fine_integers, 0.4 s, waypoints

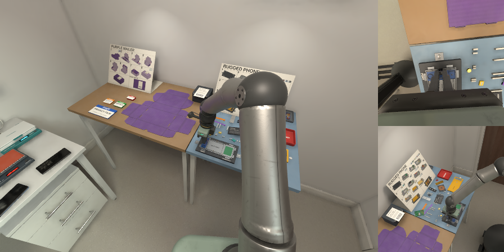R 570 112 36, 2 1 -100, 94 -35 1, 8. Base. Camera 14 155 691, 71 5 -70, 7 -100 0
57016,11228,3617,-25775,-17923,-360,797,0,0,0

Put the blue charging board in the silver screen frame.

57014,11211,2942,-25762,-17947,-325,527,3,-4,0
